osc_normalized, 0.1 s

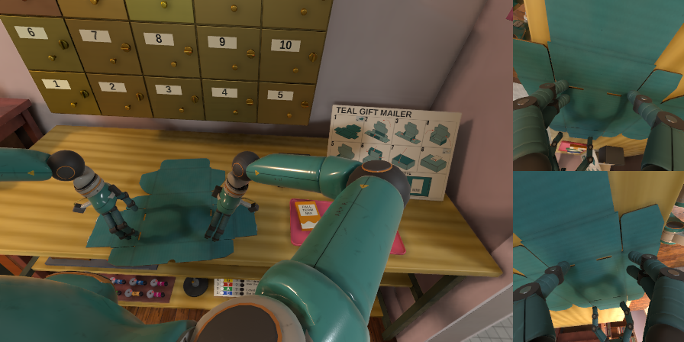R 494 -120 35, -2 37 -93, -100 8 5, 84, tips 0 -51 145, 12 50 146, -12 50 147. L 489 125 30, 7 -37 -93, 96 29 -4, 85, tips 0 51 146, 12 -50 146, -12 -50 147. Base. Camera 28 -230 651, 75 0 -66, 3 -100 4

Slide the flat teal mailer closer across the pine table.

[0.060, 0.002, -0.010, 0.006, -0.003, 0.032, -0.33, 0.000, 0.000, 0.000, 0.000, 0.000, 0.000, 0.000, 0.000, 0.000, -0.001, 0.000, -0.013, 0.000, 0.001, 0.004, -0.34, 0.000, 0.000, 0.000, 0.000, 0.000, 0.000, 0.000, 0.000, 0.000, 0.000, 0.000, 0.000]
